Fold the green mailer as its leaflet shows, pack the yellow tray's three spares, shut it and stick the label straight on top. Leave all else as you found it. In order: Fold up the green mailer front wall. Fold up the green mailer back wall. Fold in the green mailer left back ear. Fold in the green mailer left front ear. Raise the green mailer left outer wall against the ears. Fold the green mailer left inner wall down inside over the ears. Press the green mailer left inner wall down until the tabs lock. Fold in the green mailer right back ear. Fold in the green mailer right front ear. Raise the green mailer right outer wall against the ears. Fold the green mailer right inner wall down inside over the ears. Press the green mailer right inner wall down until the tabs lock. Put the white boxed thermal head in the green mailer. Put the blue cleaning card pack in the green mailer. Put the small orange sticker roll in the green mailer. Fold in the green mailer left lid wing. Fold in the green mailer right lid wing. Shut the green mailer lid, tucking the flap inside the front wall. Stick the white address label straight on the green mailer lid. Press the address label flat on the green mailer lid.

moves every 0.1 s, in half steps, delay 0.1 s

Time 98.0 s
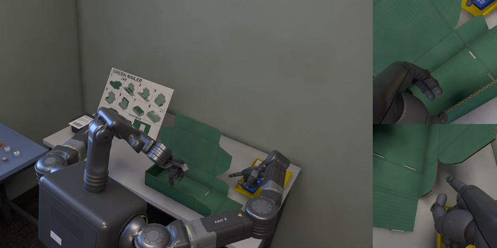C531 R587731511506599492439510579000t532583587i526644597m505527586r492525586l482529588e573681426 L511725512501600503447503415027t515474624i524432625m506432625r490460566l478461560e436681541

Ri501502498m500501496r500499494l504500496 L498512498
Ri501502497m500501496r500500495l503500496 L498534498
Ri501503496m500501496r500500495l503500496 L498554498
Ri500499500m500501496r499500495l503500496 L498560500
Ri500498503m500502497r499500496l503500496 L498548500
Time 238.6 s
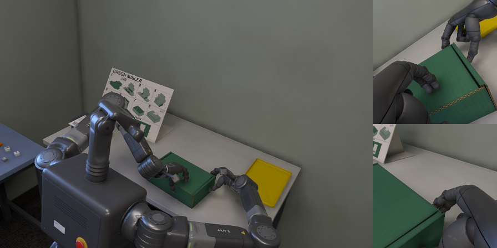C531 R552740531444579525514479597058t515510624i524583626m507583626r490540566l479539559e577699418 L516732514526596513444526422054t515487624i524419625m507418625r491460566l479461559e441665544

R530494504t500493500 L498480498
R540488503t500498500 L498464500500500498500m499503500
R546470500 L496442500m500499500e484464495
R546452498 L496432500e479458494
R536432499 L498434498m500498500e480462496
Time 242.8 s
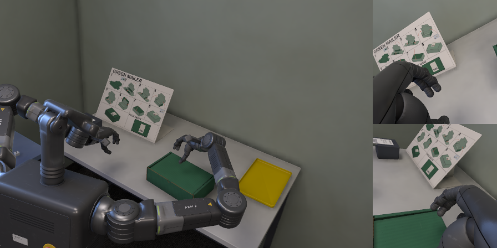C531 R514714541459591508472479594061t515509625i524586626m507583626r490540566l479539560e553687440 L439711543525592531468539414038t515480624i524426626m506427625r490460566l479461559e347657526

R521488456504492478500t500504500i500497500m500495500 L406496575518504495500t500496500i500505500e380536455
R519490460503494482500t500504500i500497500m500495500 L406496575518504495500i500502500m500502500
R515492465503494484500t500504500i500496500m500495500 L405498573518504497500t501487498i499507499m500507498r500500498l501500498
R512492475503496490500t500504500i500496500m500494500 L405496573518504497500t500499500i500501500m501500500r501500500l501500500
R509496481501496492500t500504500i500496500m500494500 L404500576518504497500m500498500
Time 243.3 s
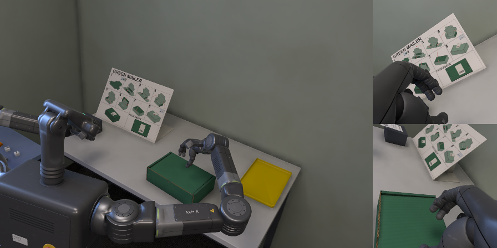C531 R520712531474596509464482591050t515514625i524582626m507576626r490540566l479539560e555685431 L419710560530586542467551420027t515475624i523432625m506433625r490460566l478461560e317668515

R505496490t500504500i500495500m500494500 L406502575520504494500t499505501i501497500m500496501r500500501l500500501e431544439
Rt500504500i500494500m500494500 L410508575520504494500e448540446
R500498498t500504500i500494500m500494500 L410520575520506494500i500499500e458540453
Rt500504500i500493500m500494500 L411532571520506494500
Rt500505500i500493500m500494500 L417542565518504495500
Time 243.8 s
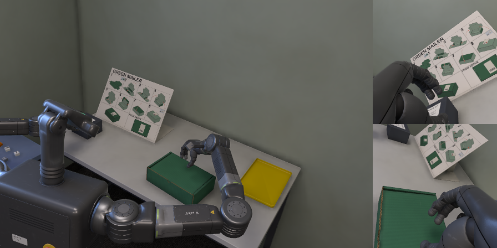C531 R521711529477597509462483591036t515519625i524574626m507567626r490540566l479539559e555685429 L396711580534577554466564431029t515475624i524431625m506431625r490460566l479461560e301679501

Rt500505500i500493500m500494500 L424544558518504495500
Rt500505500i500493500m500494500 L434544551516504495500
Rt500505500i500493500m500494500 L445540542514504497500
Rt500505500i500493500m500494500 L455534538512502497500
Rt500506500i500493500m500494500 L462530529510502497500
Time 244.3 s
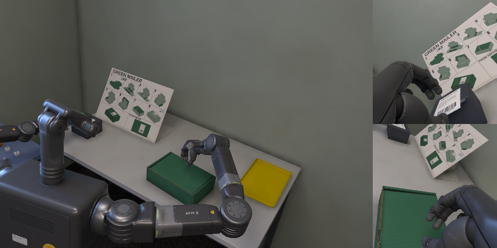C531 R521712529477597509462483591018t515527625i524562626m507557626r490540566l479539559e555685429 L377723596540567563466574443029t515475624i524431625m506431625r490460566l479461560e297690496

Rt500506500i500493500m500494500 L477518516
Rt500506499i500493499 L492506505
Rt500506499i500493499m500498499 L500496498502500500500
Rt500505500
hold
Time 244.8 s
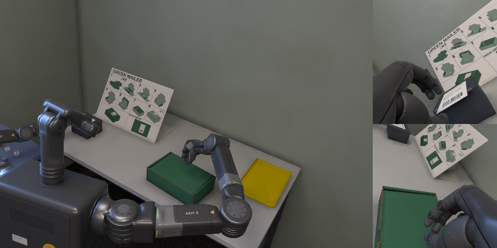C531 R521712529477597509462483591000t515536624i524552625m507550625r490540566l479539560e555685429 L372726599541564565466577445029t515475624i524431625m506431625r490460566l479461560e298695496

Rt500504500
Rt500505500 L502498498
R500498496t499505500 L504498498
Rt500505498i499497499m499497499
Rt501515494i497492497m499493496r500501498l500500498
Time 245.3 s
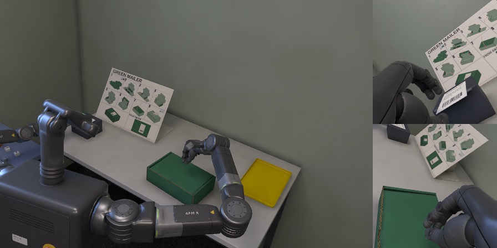C531 R521712529477597509462483591000t515541625i524551625m507551625r490540566l479539559e555685429 L373727599541564565466577445029t515475624i524431625m506431625r490460566l479461560e298695496

Rt501514494i498493497r500500497l501500497
Rt500504498i499498499m500498499r500500497
Rt500502499m500499500r500500497l501500497
Ri499499500r500500497 L506510506
Rr500501498l500501498 L513526517
L518532525
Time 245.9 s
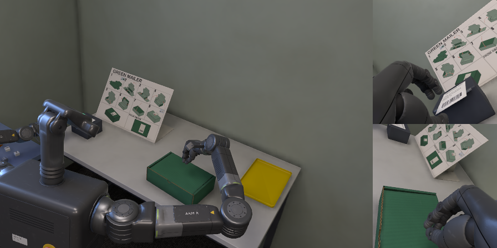C531 R521712529477597509462483591000t515541624i523550625m506550625r490540561l479539555e555685428 L373727600541564565466577445029t515475624i524431625m506431625r490460566l479461560e298695497

Ri500498499 L516522527
L514510527
L514504527
L516502527
L518500525
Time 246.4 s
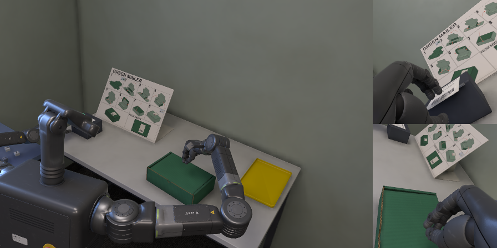C531 R521712529477597509462483591000t515541624i524550625m506550625r490541560l479540554e555685428 L377733606541564565466577445029t515475624i524431625m506431625r490460566l479461560e303700503

L513498517
hold
R500496498
L498498498
hold
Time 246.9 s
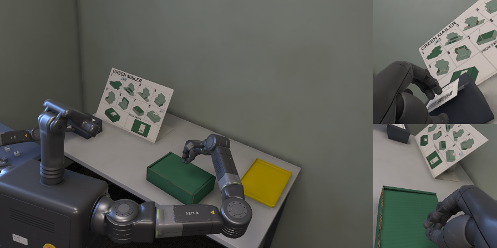C531 R521712529477597509462483591000t515541624i524550625m506550625r490541560l479540554e555685428 L380733610541564565466577445029t515475624i524431625m506431625r490460566l479461560e306701506

hold
Lt500496500i500504500m500504500
Lt500495500i500505500m500505500
Lt500495500i500505500m500505500
Lt500495500i500505500m500505500
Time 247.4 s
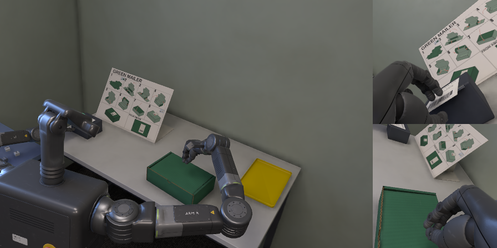C531 R521711529477597509462483591000t515541624i524550625m506550625r490541560l479540554e555685428 L380733610541564565466577445022t515472624i524435625m506435625r490460566l479461560e307701506

Lt500496500i500505500m500505500
Lt500496500i500505500m500505500
Lt500496500i500505500m500505500
Lt500495500i500505500m500505500
Lt500495500i500506500m500501500
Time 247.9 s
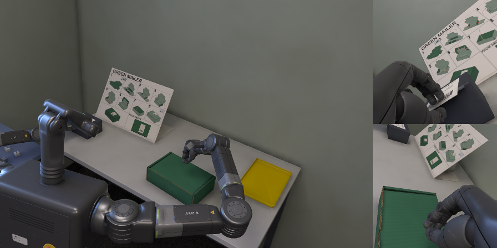C531 R521711529477597509462483591000t515541624i524550625m506550625r490541560l479540554e555685428 L380733610541564565466577446009t515466624i524442626m506441626r490460566l479461560e307701506

Lt500495500i500506500
Lt500494499i500501499
Lt500496499i499504499m500503499
Lt500491497i498506497m500505498r500500498l500500499
Lt500492497i498507498r500500497l500500498
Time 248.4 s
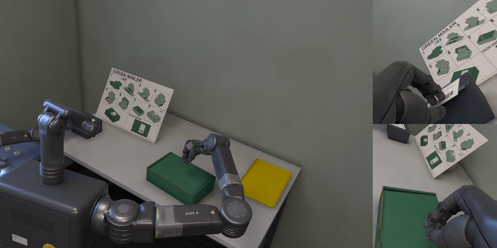C531 R521711529477597509462483591000t515541624i524550625m506550625r490541560l479540554e555685429 L380733610541564565466577446006t515463625i524443626m506442626r490460566l479461560e306701506

Ll501500497
Lr500499497
Lt501494498i499507498m499505498l501499498
Lt501493498i499508497m499506498r500499498l500499498
Lt501492497r500499498
R500498498 Lt501490497i498508497m500506497r500499498l500499498
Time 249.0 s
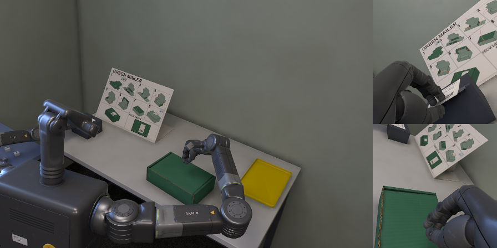C531 R521711529477597509462483591000t515541624i524550625m506550625r490541560l479540554e555685429 L380732610541564565467577446002t515462624i524445626m506443625r490459562l479460556e306701506

L502496500t501489496i498508497m500506497r500499498
L502486502
L502476502t502488496i498509497m499507497r500499498l500500498
L502470504t502489496i498510496r500499498
L504460504t502489496i498510496m500506497r500499497l500499498
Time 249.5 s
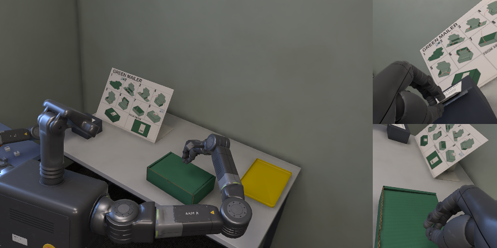C531 R521712529477597509462483591000t515541624i524550625m506550625r490541560l479540554e555685429 L380730611541564565466577445000t515458623i524446626m506446624r490458559l479459554e306700506

L502454504t502489496i498510496m500506497
L502448502l500499499
L502444500
L502438500504500500500
L500434498508500497500
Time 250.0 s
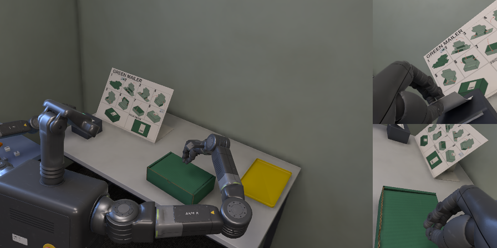C531 R521711529477597509462483591000t515541624i524550625m506550625r490541560l479540554e555685428 L381720612541564565466577445000t515458623i524448625m506446624r490457556l478458551e306694507

L498426496510500493500
L498420494513500491500e491484491
L498436494512500493500
L498470496
L500492498
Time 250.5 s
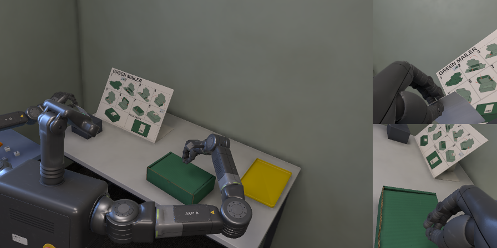C531 R521711529477597509462483591000t515541624i524550625m506550625r490541560l479540554e555685428 L381702612543556570470583452000t515458623i524448625m506446624r490457556l478458551e304689506

hold
hold
B500498500
B498489500
B494474500
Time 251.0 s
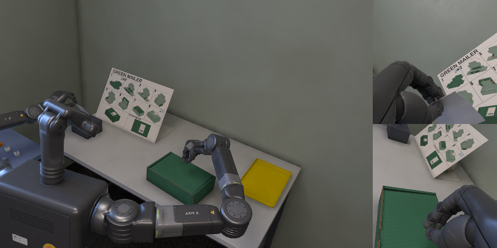C531 R521711529477597509462483591000t515541624i524550625m506550625r490541560l479540554e555685428 L381702612544556570470583453000t515458623i524448625m506446624r490457556l478458551e305689506

B491459500
B489449500
B488445500
B488446501
B490455501
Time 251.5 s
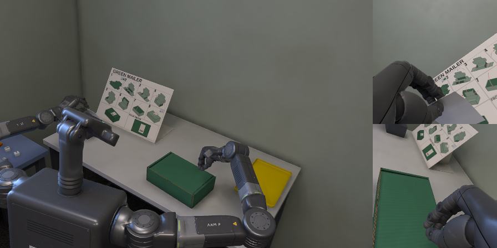C531 R537711520477597509462483591000t515541624i524550625m506550625r490541560l479540554e573685417 L397701603544556570470583453000t515458623i524448625m506446624r490457556l478458551e323689495

L492502503500500498500 B493468500
B497485500
R490496503500500498500 L490504503
hold
hold
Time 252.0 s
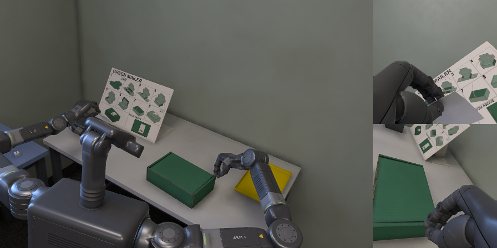C531 R553712511477597509462482591000t515541624i524550625m506550625r490541560l479540554e586685412 L412701594544556571470583453000t515458623i524448625m506446624r490457556l478458551e335690488

hold
hold
hold
hold
hold
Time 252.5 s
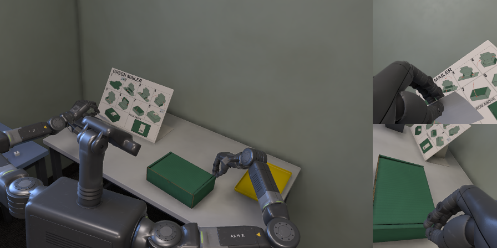C531 R552712511477597509461483591000t515541624i524550625m506550625r490541560l479540554e586685411 L412702594544556570470583453000t515458623i524448625m506446624r490457556l478458551e335690488

hold
hold
R500500500500498500500 L540500473502502500500
R500502504502496500500 L578504450
R502504506502496500500 L605508434502502498500
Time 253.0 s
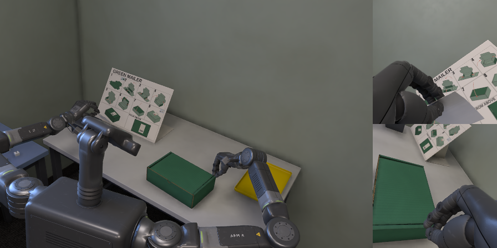C531 R552712512477597509461483590000t515541624i524550625m506550625r490541560l479540554e586685411 L413702593544555570471583453000t515458623i524448625m506446624r490457556l478458551e335689488

R504506506502496502500 L603508434502502498500e524484526
R502504506500496502500 L603508434502504498500e528488530
R500504506500494500500 L599506436504504500500t502490497i497509496e537492535
R500502506 L601506434e545496541
R500504506502496500500 L601508434502502498500e554500544
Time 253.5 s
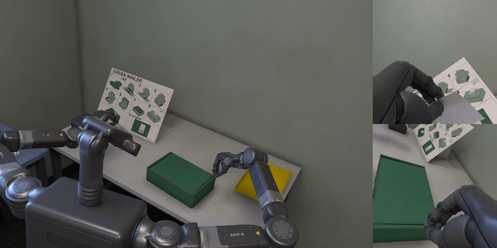C531 R552713514476597509458482589000t515541624i524550625m506550625r490541560l479540554e585686414 L439704577547553571471585456000t515458623i524448625m506446624r490457556l478458551e342685495

R500506506502496502500 L601506436502504498500e560502546
R500504506502494500500 L601506436504504498500e568504547
R500506506500494500500 L599508436e578506548
R500502506 L599508434502504498500e586508546
R500504506502496500500 L601508434502504498500e592512543
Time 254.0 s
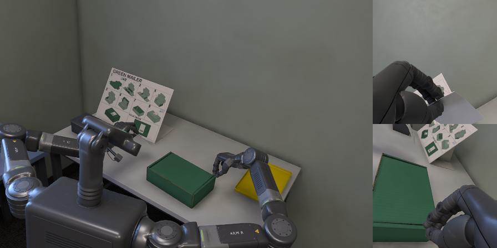C531 R553715516476597508454481587000t515541624i524550625m506550625r490541560l479540554e585687416 L465706562549551571471586458000t515458623i523448625m506446624r490457556l478458551e357686506

R500502506502496500500 L599506434504504498500e599514538
R498504504502494500500 L599506436e603518532
R498504506 L599506436502504498500e608518526
R500504506500496500500 L599506436502504498500e610522518
R498504506500496502500 L599508434504504498500e613520511
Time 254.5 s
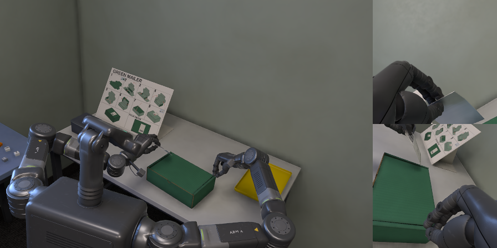C531 R553716517475597509451480585000t515541624i524550625m506550625r490541560l479540554e585687418 L490708546552549570471587460000t515458623i523448625m506446624r490457556l478458551e381689515

R498502506502494502500 L597506436e615520503
R500502506 L592506439504502498500e608518498
L559502459
hold
L498496498
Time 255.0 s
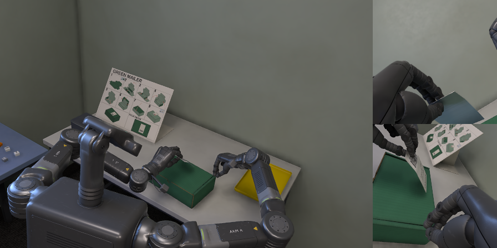C531 R554718519474596508448479583000t515541624i524550625m506550625r490541560l479540554e584688420 L514711531554547570471588463000t515458623i523448625m506446624r490457556l478458551e407694516

hold
hold
hold
L504506504493494492500
L508516505491486487500
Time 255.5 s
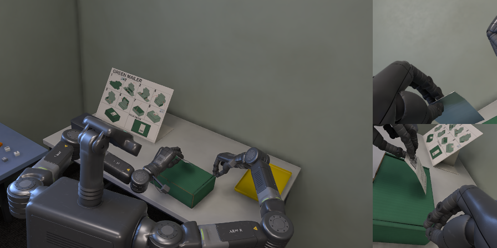C531 R554718519474596508448479583000t515541624i524550625m506550625r490541560l479540554e584688420 L514711531554547570471588463000t515458623i523448625m506446624r490457556l478458551e407694516

L506524504491488489500
R496498500 L500524498
R490498503 L494520496
R483500507500498500500 L494520494e504508498
R473502512 L494518494
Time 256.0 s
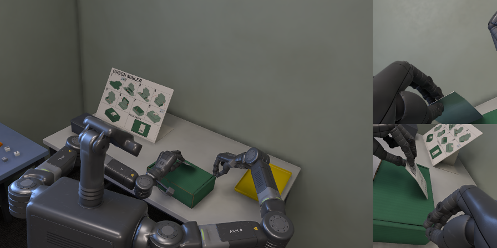C531 R554718519474596508448479583000t515541624i524550625m506550625r490541560l479540554e584688421 L515716532552547571479588457000t515458623i523448625m506446624r490457556l478458551e411701515

R467504517 L493516492
R462506521 L491516491
R458506523 L491514491
R456506523 L491514491
R460504521 L491514491
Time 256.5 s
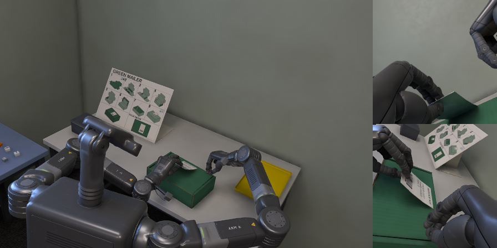C531 R546719524474596508447479582000t515541624i524550625m506550625r490541560l479540554e583689426 L514721530552547571479588457000t515458623i523448625m506446624r490457556l478458551e411703514

R465504519 L491516489
R471502514 L491514491
R481502510 L491516491e502506498
R486500505 L493516490
L493518490
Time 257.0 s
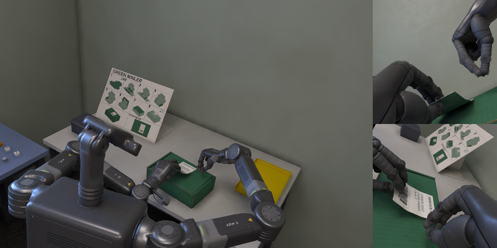C531 R539721528474596508447479582000t515541624i524550625m506550625r490541560l479540554e581689431 L512724529552547571479588457000t515458623i523448625m506446624r490457556l478458551e410706514

L493518492
L494512496
hold
hold
Lt501491496m499507496
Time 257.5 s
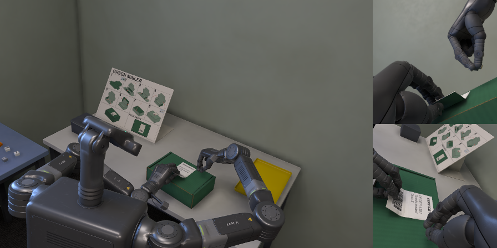C531 R538721529474596508448479582000t515541624i524550625m506550625r490541560l479540554e581689431 L511729527552547571479588457000t515458623i523448625m506446624r490457556l478458551e410708513

hold
hold
hold
R496496498 L494498498
hold
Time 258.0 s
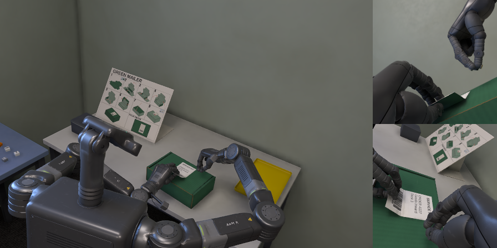C531 R538721529474596508448479582000t515541624i524550625m506550625r490541560l479540554e581689431 L511729527552547571479588457000t515458623i523448625m505447624r490457556l478458551e410708513

hold
hold
R457504519e490492525
R419512536
R407518537500498498500
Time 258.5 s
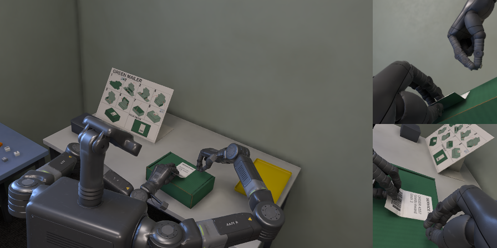C531 R536721530474596508448479583000t515541624i524550625m506550625r490541560l479540554e580689433 L511729527552547571479588457000t514459623i523449625m505447624r490457556l478458551e410708513

R426522528
R455528514 L498496498
R472532504
R488528499
R494520498
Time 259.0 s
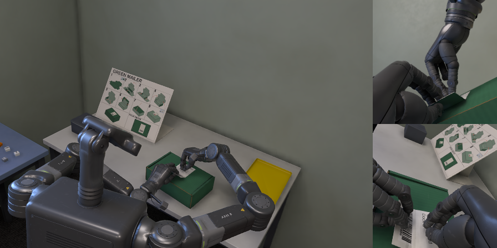C531 R520727536475596508447479582000t515541624i524550625m506550625r490541560l479540554e576690442 L510729527552547571479588457000t514459623i523449625m505447624r490457556l478458551e410708513

R498514498t501508498i499496499m500497499l500500501
Rt502519493i497491497m499492496
Rt504529486i496486493m498487493r500501498l500501499 Lt502490497m500506497
Rl500501498
Ri496486493r500501497
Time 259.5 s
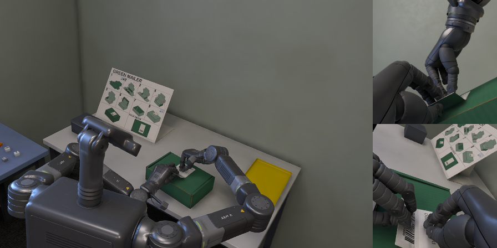C531 R519729537474596509447478582000t515544623i523550625m506548623r490541560l479540555e576691442 L511729527552547571479588457000t514459623i523449625m505447624r490457556l478458551e410708513

Rm498489494l500501498
Rr499501498l500501498
Ri493488494 L500496500t501495498i499504498m500503498
Rt502522488i493489495r499501498l500500499 L500494502t500500499i500499500m500501500
Rr500501499 L500494502t500501500m500499500
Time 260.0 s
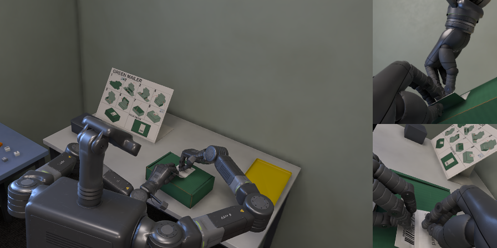C531 R519730537474596509447478582000t516548622i526548624m506547623r490542557l478542552e576691442 L511729527552547571479588457000t514459623i523449625m506447624r490457556l478458551e410708513

Ri494487494 L500494502t500502500i500498500m500498500
Rt502514492i498487494m499493497r500501498l500501498 Lt500502500i500498500m500497500
Rt500506496i501490496m499497499 Lt500503500i500497500m500497500
Rt500497500i504495499m500502502r500501498 L500498500t500504500i500497500
Rt500495501i501500501m501503503r500500501l501500501 Lt500504501
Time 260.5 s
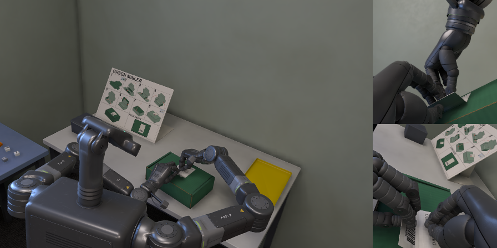C531 R519730537474596509447478582000t515547621i523550625m504546622r490544555l478543550e576692442 L511728528552547571479588457001t514461623i523446625m506444624r490457556l478458551e410708513

Rr500499503l501499503 Lt500504501
Rt499497500r500498504l501498504
Rr500498504 Lt501503501
Rm499503503l501499502
Rt499498500r500500502
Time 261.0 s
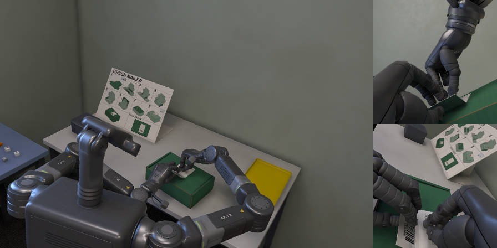C531 R519730537474596509447478582000t516543622i524550626m505547623r490542558l478541553e576691442 L511728528552547571479588457006t514464623i523444625m506443624r490457556l478458551e410708513

Rm499504503r500500501
Rt500498500l500500501 L495498492
L493496485
L488494479e500496500
L482492475t501499499
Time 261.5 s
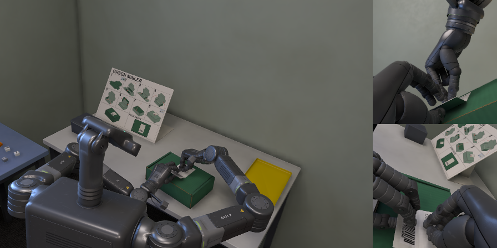C531 R519730537474596509447478582000t516543621i524550626m504546622r490541560l478541555e576691442 L510728527552547571479588457008t514466624i523444625m506443624r490457556l478458551e410708513

L478490476t500498499
L472488480
L463482487i500498500m500499500r500501501l500501501
L454478496i500497500m500498500r500502504l500500503
L444474500t500501501i500497501m500498501l500501504e451478510
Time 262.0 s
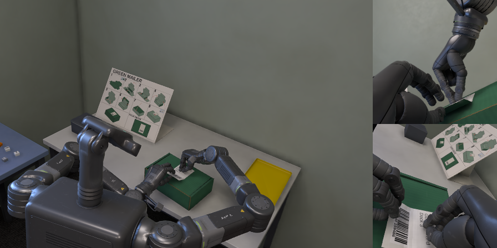C531 R519730536474596509447478582000t516542621i524550626m505545622r490541560l478541555e576691442 L505726522552547571479588457007t515465623i523443625m506442624r490457557l478458551e407707514

L440470503i501498501m501498501r500503504e446472508
Rt500499500 L458478503r500501505l501503504
Lt500501500i500499500l501502503
Lr500499503l501501503
Lr500500502
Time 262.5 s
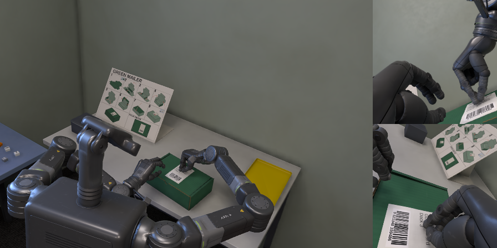C531 R519730537474596509447478582000t516542621i524550626m505545622r490541560l478541555e576691442 L495721523552547571479588457011t514466624i524440626m506440625r490461563l478461557e397703515

Ll500500502
Ll500500501
Rt500499500
Rm499507504 L500500500
hold
Ri499500500
hold
